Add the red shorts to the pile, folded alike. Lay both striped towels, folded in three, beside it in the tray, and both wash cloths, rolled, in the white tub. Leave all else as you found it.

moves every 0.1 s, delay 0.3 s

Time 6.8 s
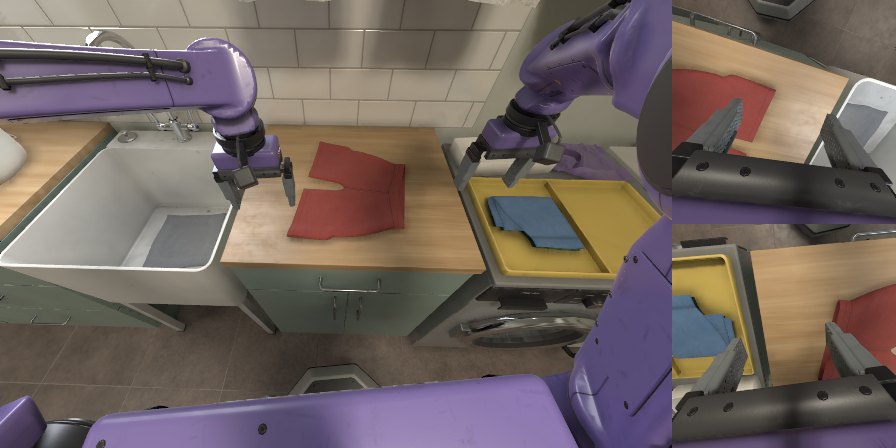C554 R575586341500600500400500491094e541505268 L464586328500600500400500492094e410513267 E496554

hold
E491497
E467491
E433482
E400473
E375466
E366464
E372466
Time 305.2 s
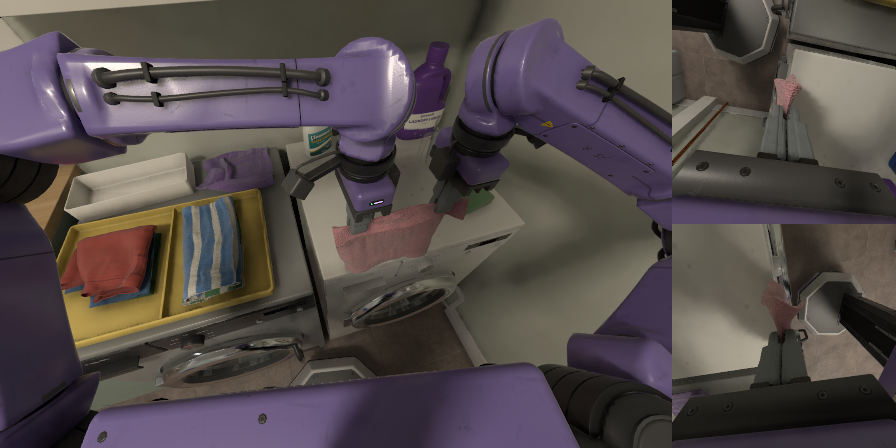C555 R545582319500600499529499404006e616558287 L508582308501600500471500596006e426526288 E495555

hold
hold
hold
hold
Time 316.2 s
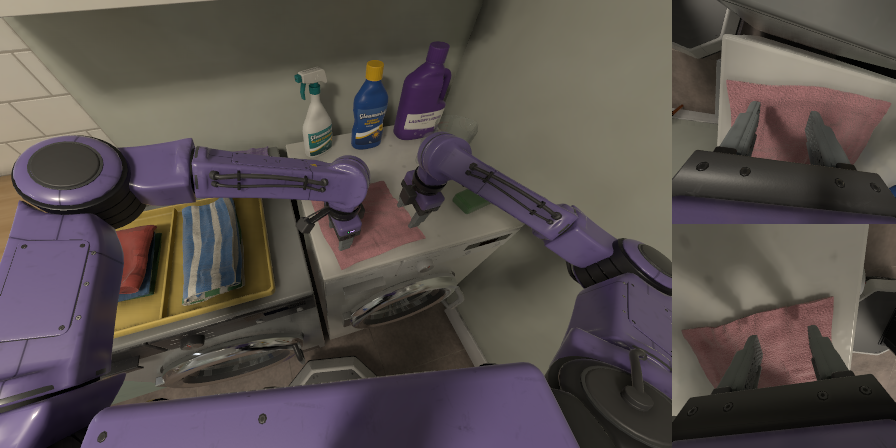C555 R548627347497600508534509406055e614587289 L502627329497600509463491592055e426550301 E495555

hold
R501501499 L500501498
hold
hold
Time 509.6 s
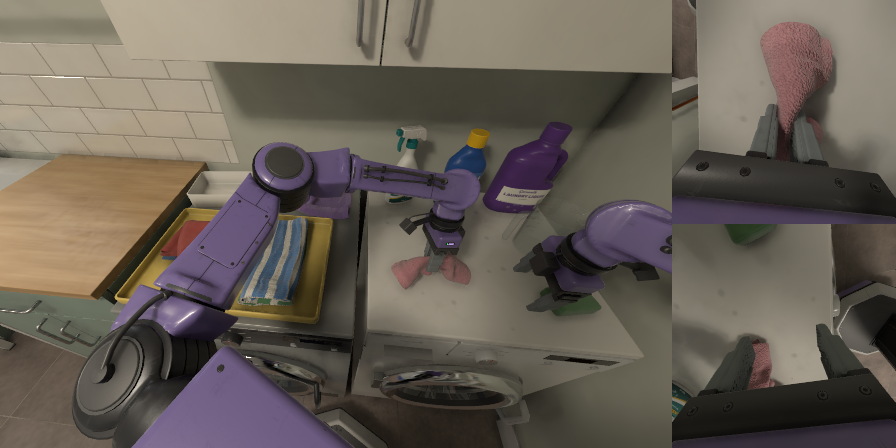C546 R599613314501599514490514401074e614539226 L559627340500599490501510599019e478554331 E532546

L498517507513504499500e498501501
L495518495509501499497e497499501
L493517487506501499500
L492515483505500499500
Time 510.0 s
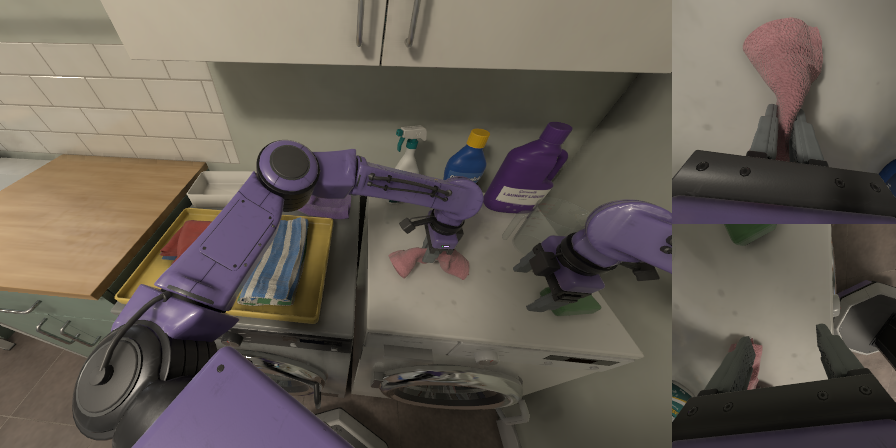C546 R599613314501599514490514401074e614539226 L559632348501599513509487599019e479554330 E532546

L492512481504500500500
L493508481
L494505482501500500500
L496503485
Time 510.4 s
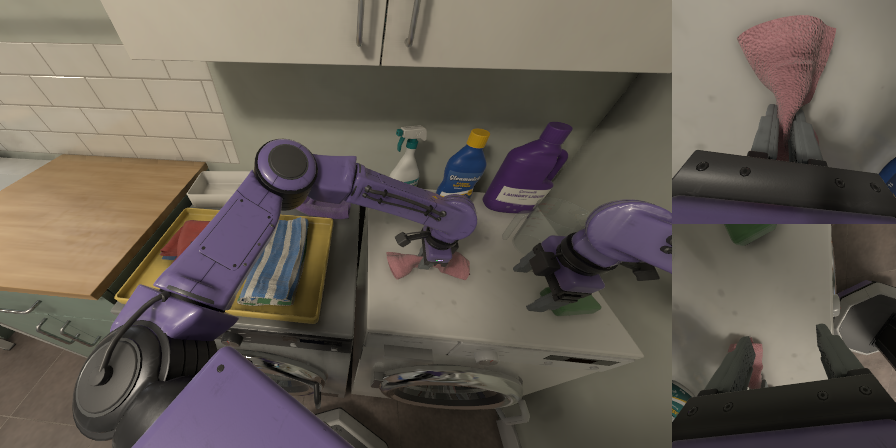C546 R599613314501599514490514401074e614539226 L558636345502598519510481598017e478553331 E532546

L497502488
hold
L499501496
hold
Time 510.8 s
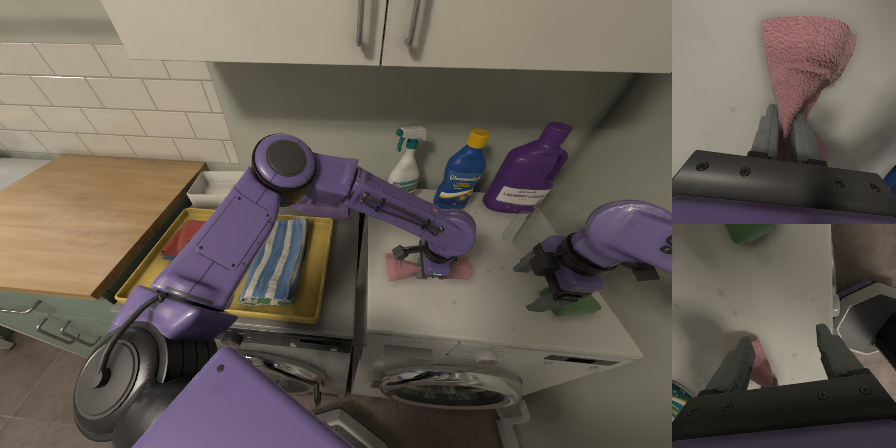C546 R599613314501599514490514401074e614539226 L556638339502598521510479597018e478551330 E532546

hold
L500501500
hold
hold
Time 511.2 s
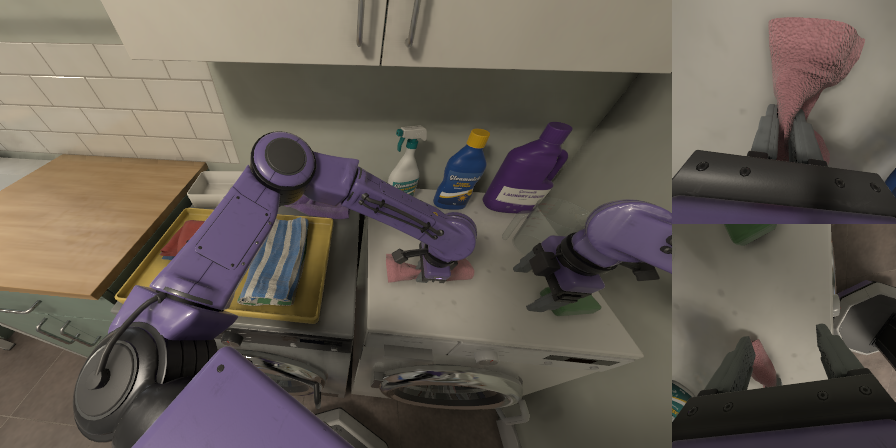C546 R599613314501599514490514401074e614539226 L556638338502598521510479597018e478550330 E532546

hold
R500500502 L500501499499500500504
R500500505500499500497 L500500499498500500527
R499501509 L500499498
R499502513500500499497 L500495499497500500503
R498503517 L500490499496500501500e496503503
R498503521499500500497 L499484500494500501500e494500503
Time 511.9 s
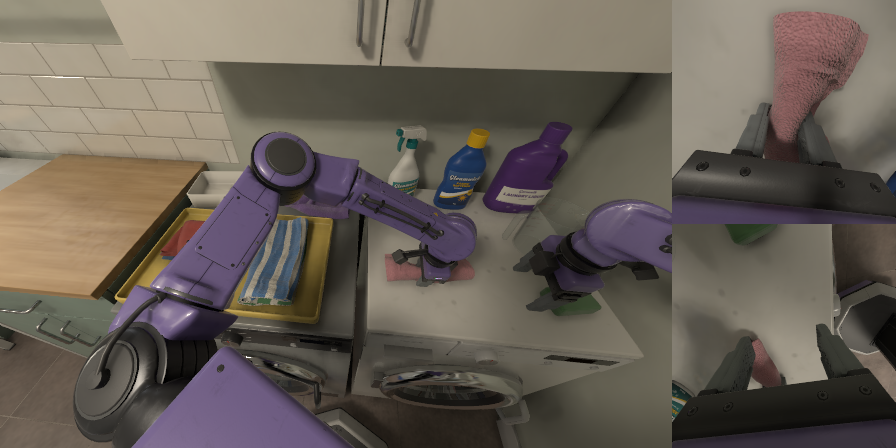C546 R599613315501599514491514401071e613539227 L555638337502598520510480598045e477550330 E532546

R497503525 L499479500494500501500e493497502
R496504528499500500497 L498475501494500500500e491493501
R495504529499500500500 L495474503494500500500e489493502
R495504528498500500497 L490475506494500501500e486494503
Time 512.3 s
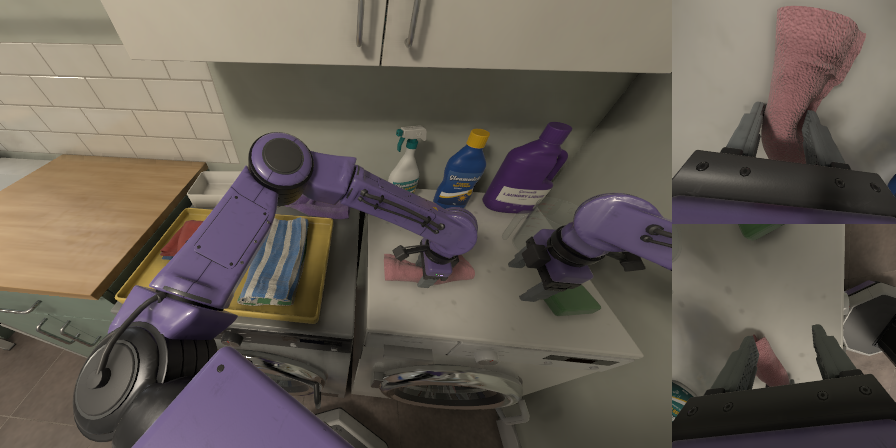C546 R599614322501599513491513401065e611540234 L555634337501599514510486599048e476550331 E532546

R495503528 L483477511494500501500
R494503528499500500497 L476478515495500501497
R494503528499500500500 L469478519495500501497
R493503527499500500497 L464480521495500501500
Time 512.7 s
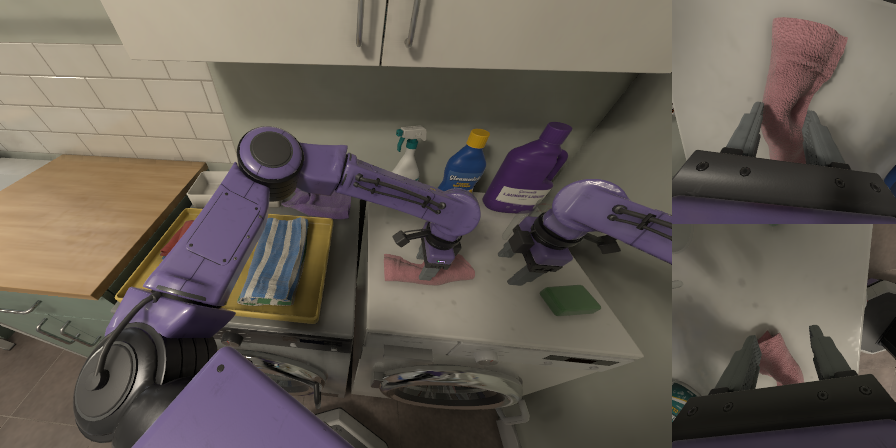C546 R597615330501599511491511401059e606543244 L553626338501600508510492599048e471548332 E532546

R494503523 L465483520496500501500e466498506
R495502519499500500497 L470487518497500500500
R498501512 L481492511498500500500
R499501506500500500497
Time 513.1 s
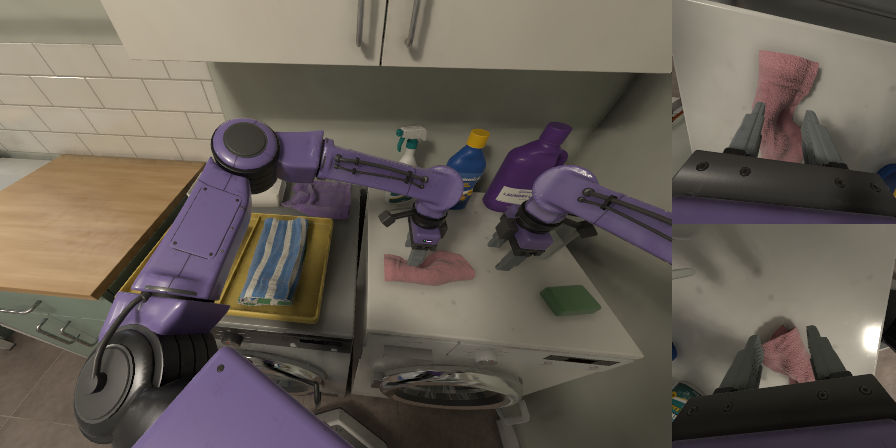C546 R595616340501600509491509401053e600547253 L542619345500600502510498599045e461546333 E532546

hold
hold
hold
hold
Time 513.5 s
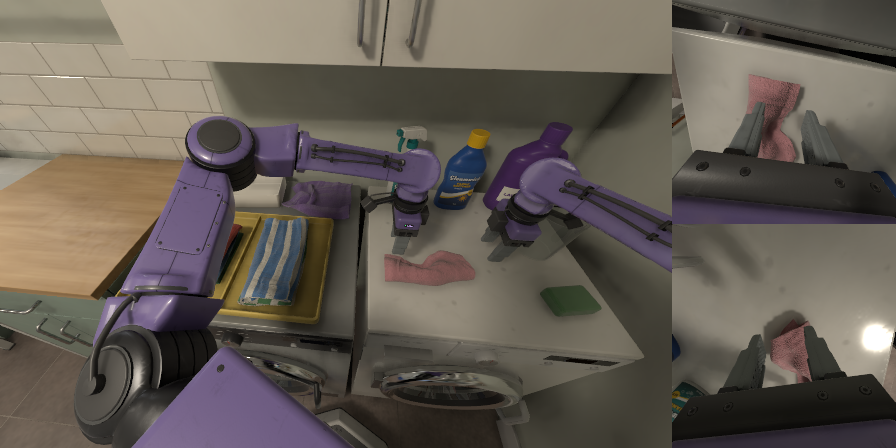C546 R595617343501600508491508401047e597549255 L537617348500600500510500599045e456546334 E532546

L499502503496500501500
R500500500500500500497 L499505505491500501497
L499509508485500502500
R500500500 L499512509481500502500
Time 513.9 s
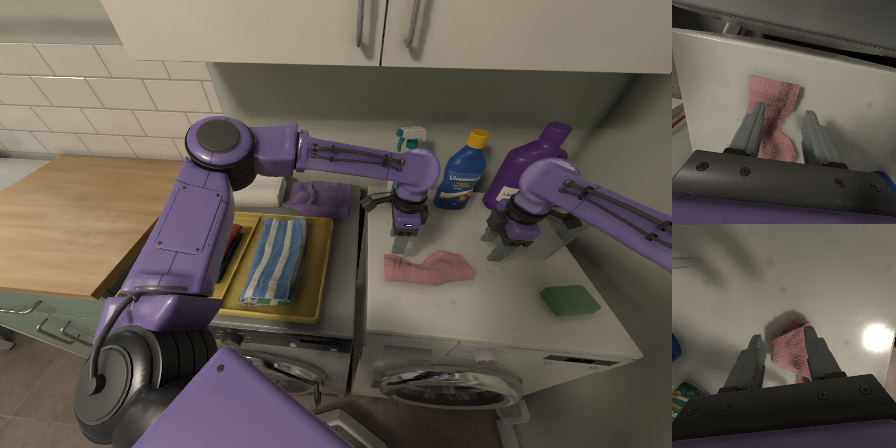C546 R595617343501600509491509401047e597549255 L537617348500600499510501600045e456546334 E532546

R500500500 L499514510478500502500
L499515509477500502497
L499515507477500502500
L499515504477500502500
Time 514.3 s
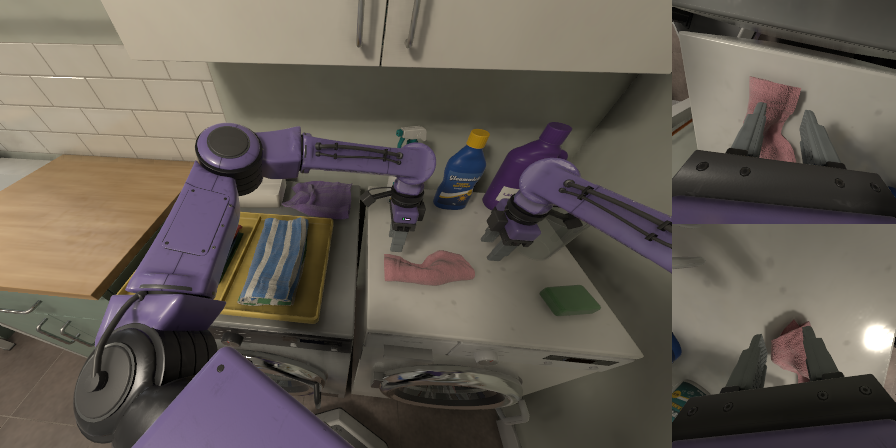C546 R594617343501600509491509401044e597549255 L537620351498598480510520597042e459552336 E532546

L499516502477500502500
L500516500478500502500
L500519499484500502500
L500521499491500501497
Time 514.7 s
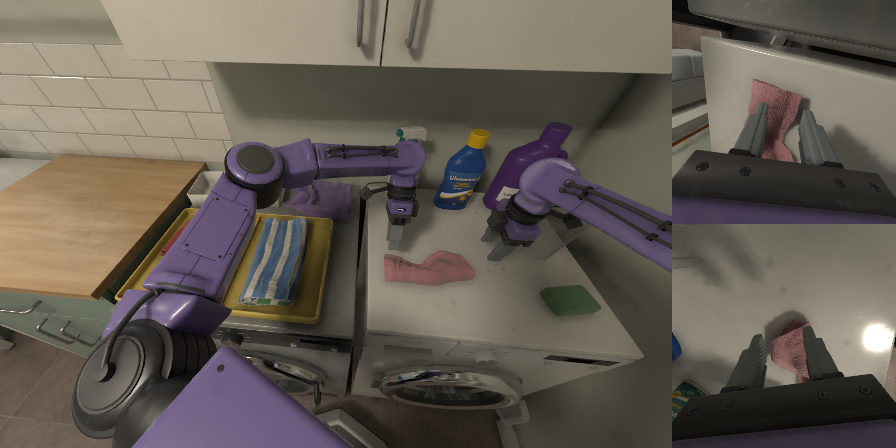C546 R595617343501600509491509401044e597549255 L536625353495589454509546588039e467561336 E532546

L500523499497500500497
L499521498
L499516497
L499509496
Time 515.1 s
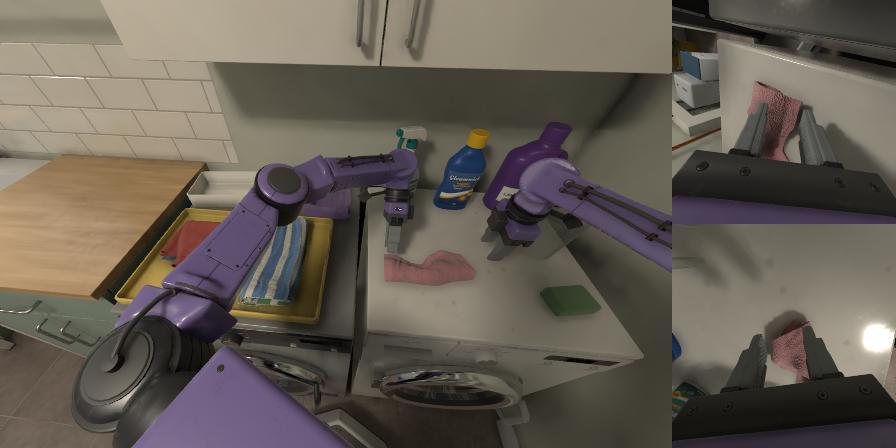C546 R595617343501600509491509401044e597549255 L536631352494581442508558581036e474569335 E532546

L499504493500500500500e495502503
L499501491499500501497e494502502
L499500490
L499500491
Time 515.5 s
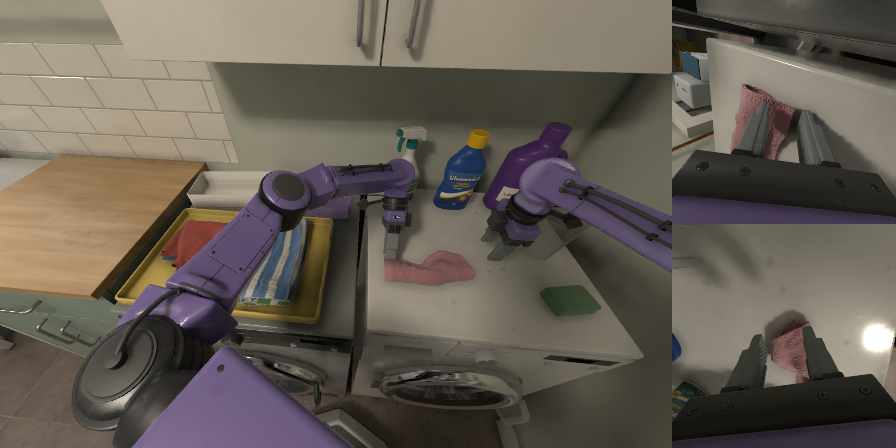C546 R595617343501600508491509401044e597549255 L536636351494581442508558581036e473571335 E532546

L499500494499500500500
hold
hold
L500500499
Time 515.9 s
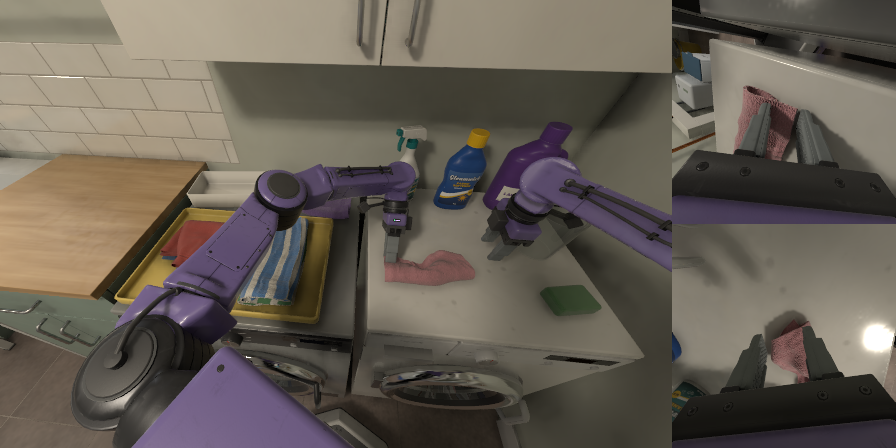C546 R595616343501600509491509401044e597549255 L536636349494581441508559580033e471570336 E532546

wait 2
L500498501504500500500
L500496503508500499500
L500493504514500498500
L499492504517500498497
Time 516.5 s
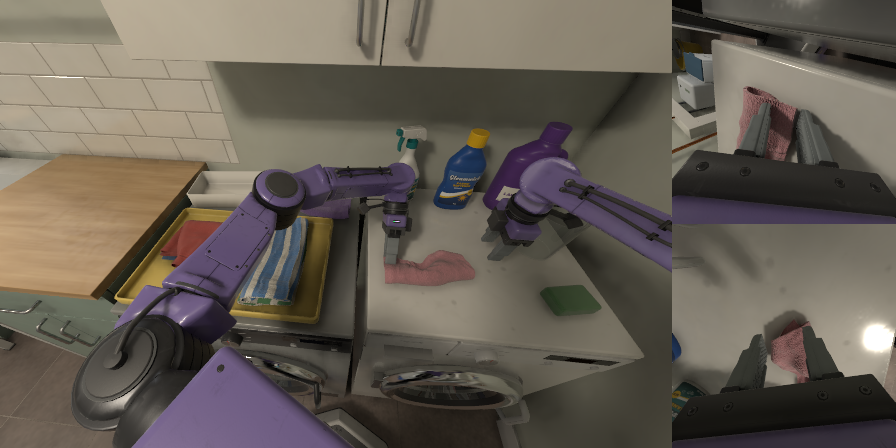C546 R595617343501600509491509401044e597549255 L536636348494580441508559580033e471570336 E532546

L498493500520500498500
L498496496521500498500
L499499492521500498500
L499501491520500498500e482483500
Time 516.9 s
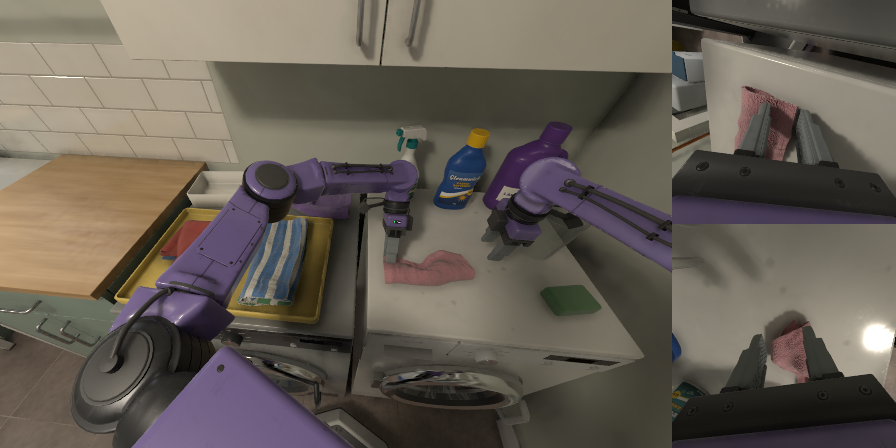C546 R595617343501600508491509401044e597549255 L536634349495590456509544589030e465563337 E532546

L500506493518500498500
L500511495515500498500
L500513498510500498500
L500513499506500499497
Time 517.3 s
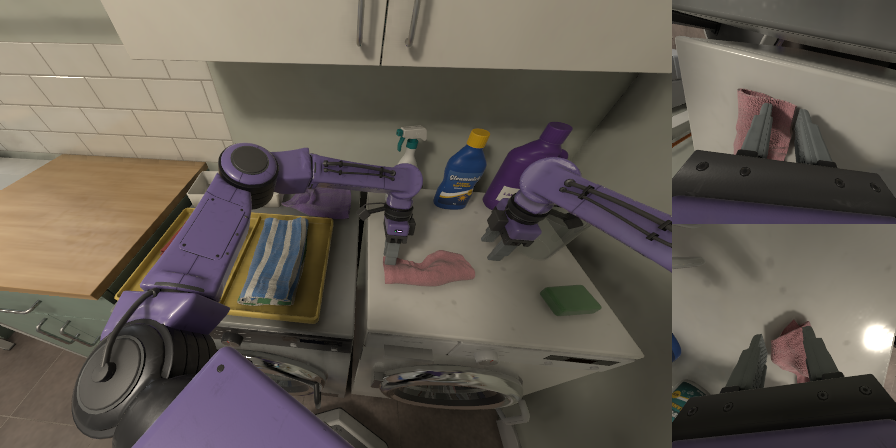C546 R595617343501600509491509401044e597549256 L535634347497598479509521597030e459557337 E532546

L500510500503500499490
L500508500
L500506500501500500509
hold
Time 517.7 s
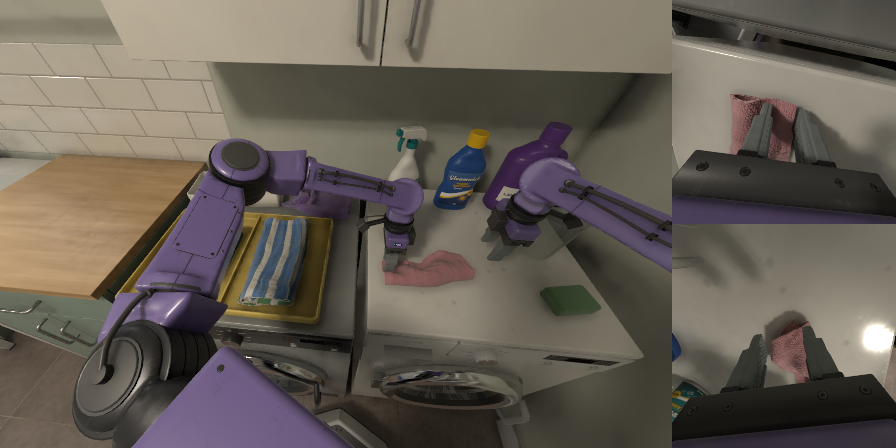C546 R595617343501600509491509401044e597549256 L535638346499599488510512599020e458556337 E532546

hold
hold
L499505500
hold
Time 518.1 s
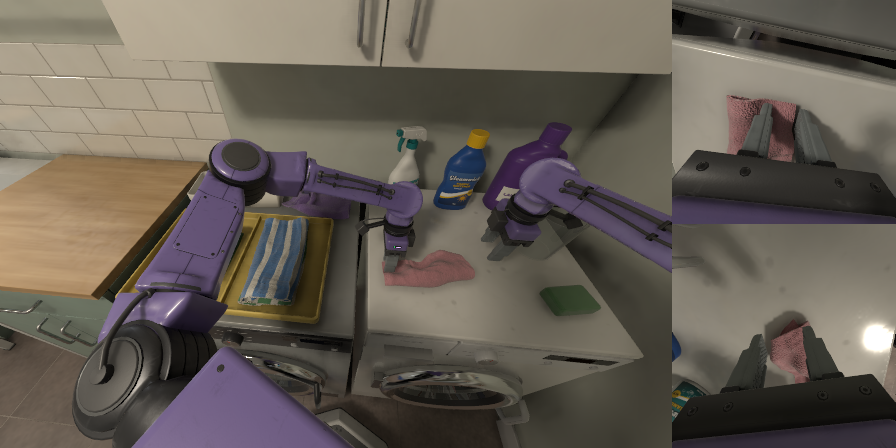C546 R595617343501600509491509401044e597549256 L535638346500599489510511599029e458557337 E532546

hold
L499505501500500501492
L500505501501500501490
L500505503501500501492
L500506504501500501490
hold
L499507504501500501495
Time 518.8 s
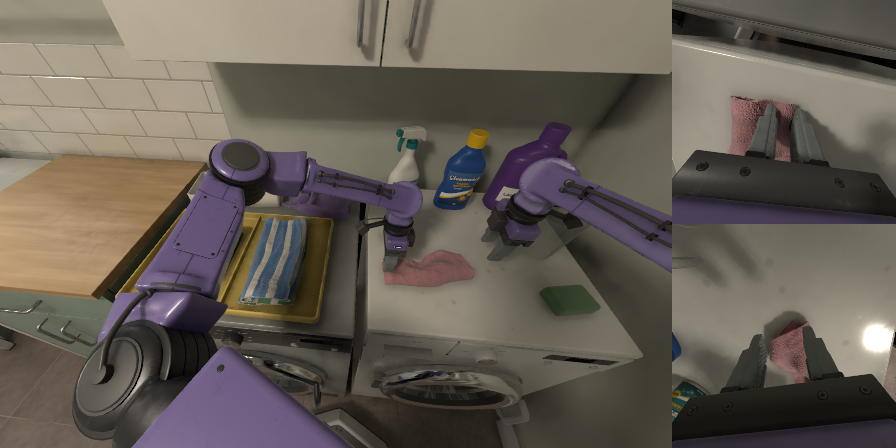C546 R595616343501600509491509401044e597549256 L536638347500599489510511599012e458557338 E532546

L499506504
L499507504
L499507504
hold
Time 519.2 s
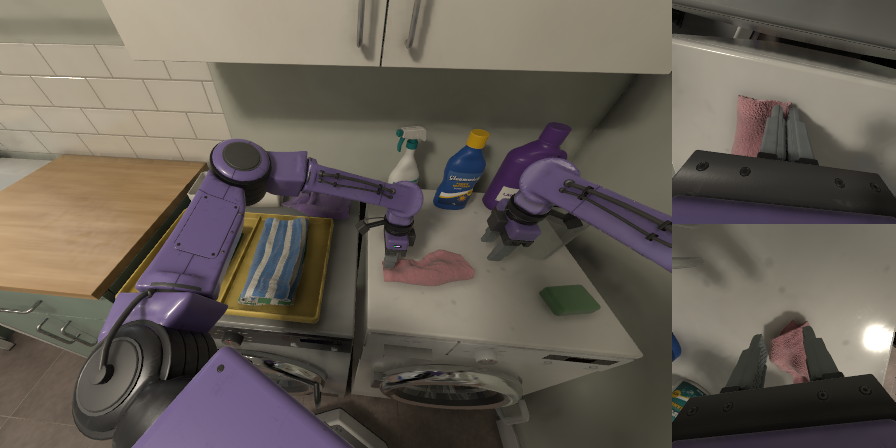C546 R595616343501600509491509401044e597549256 L536638347500599489510511599006e458557338 E532546

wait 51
L499502503
R501501501 L499497504501500501500
R502500499 L500488504502500501500
R504500497500500500503 L502479503504500500490
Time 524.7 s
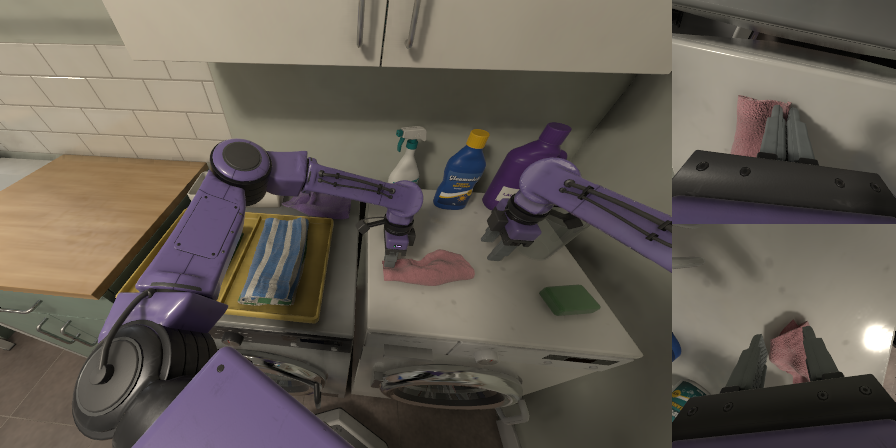C546 R595616343501600509491509401044e597549256 L536638348500599489510511599006e458556338 E532546

R505498494501500500500 L504470502505500498500e495486497
R506498492502500501500 L507464501507500496500
R508497490502500502500 L510460501508500494500
R510497488502500502500 L514456501509500493500
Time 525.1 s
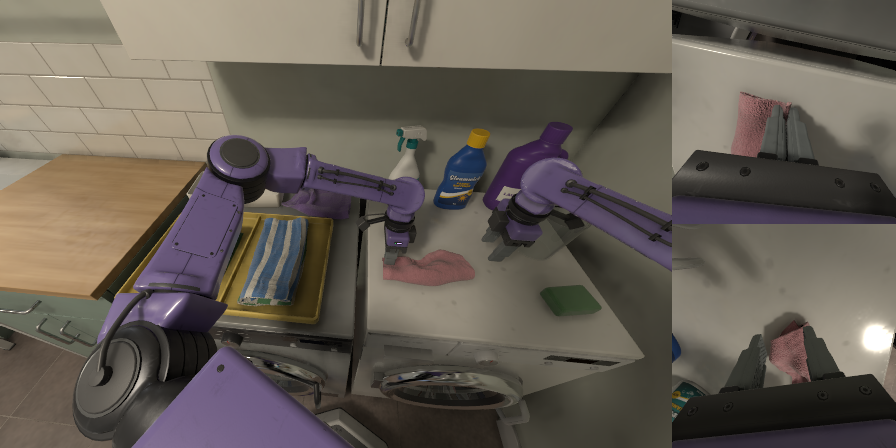C546 R595617342501600508491509401047e598548254 L536634348499600492510508599005e458553336 E532546

R512496485503500503500 L517453500510500492500
R514495483503500503504 L520451498511500491500e496479492
R514494482503499503500e520499476 L522449497511501491500
R512495482503499503500 L524448497512501491500
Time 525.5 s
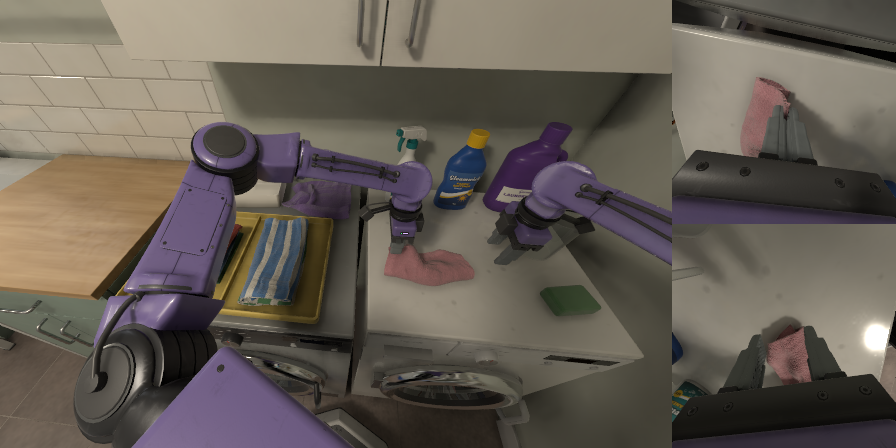C546 R598615338499599511490511401047e602547249 L540619348507600502510497599004e455546334 E532546

R511495482504499503500 L526447497513502490500
R511495480504499504503 L529445495514502490500
R510494479504499504500 L532443493515503489500e508478486
R509495479504499504500 L532442492515503489500e510479485
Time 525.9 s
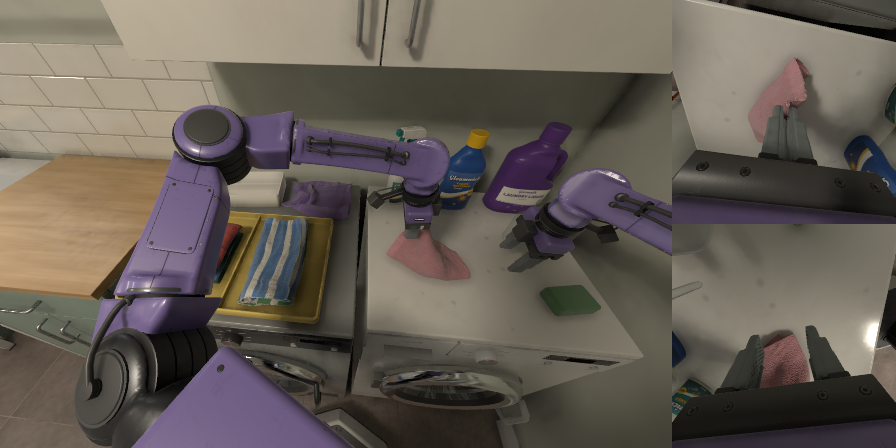C546 R602614333496599515491514401051e609546241 L547604348516598514510485598004e455539331 E532546

R507495482504499504500 L530443492514503490500e508481486
R505496486503500504500 L525444494514502490500e506481485
R503497490502500504500 L519447495512502492500e504482486
R502498492501499504503 L514452495511502493500e503484487
